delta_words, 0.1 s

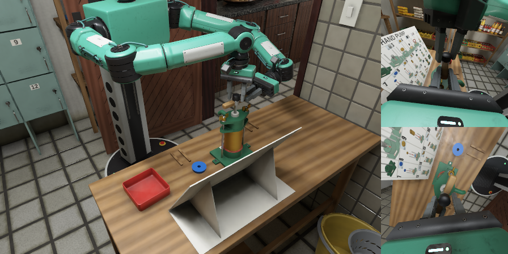R 151 487 851, 1 100 0, -91 1 40, 38. L 191 506 878, -80 26 -54, -56 0 83, 17. Base. Camera 768, -2 59 81, 100 3 0

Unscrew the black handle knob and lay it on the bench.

R right 1 away 1 cw 28 L right 0 tipaway 0 close 8 B500500500
